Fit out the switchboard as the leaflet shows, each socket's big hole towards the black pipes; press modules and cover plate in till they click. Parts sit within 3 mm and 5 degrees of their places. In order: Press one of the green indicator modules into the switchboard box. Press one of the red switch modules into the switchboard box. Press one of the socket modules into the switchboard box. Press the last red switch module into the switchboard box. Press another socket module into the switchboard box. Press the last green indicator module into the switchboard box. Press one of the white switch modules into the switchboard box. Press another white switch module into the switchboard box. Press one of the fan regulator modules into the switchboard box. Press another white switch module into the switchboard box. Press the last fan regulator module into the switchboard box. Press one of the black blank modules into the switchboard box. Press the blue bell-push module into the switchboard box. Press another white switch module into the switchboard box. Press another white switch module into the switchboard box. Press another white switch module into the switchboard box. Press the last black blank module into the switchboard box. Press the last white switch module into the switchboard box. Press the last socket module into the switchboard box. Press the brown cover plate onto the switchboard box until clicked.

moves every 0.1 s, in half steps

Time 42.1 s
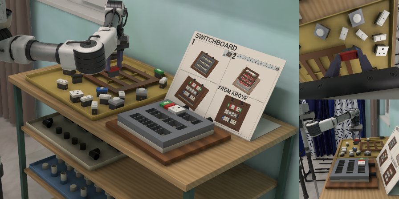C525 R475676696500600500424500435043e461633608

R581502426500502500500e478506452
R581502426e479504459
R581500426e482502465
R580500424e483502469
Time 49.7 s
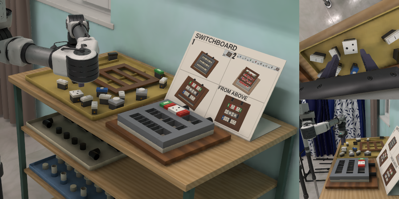C525 R439690689500600500449500586057e457637601

R499516501
R500506500500502500500
hold
hold
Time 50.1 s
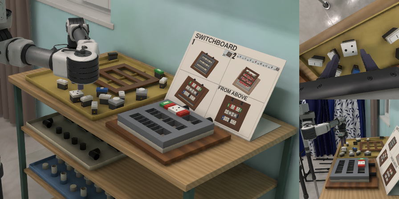C525 R439692689500600500452500588057e457638601

hold
R499504499
R497510500500502500500
R496520501500504500500
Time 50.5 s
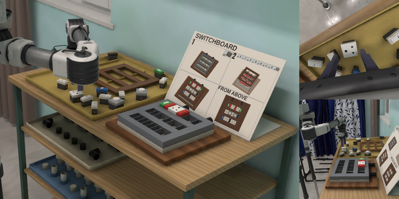C525 R439693689500600500453500588057e457638601

R496526501500506500500
R497530500
R497530500
R500522500
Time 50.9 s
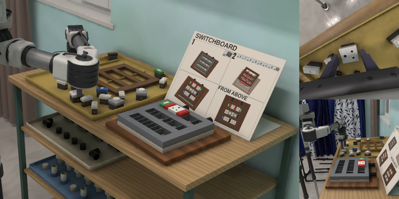C525 R438699689500600500455500589057e457641601

R500514500
hold
R500502500
hold
R500500500500500500460
R500500500500500500460
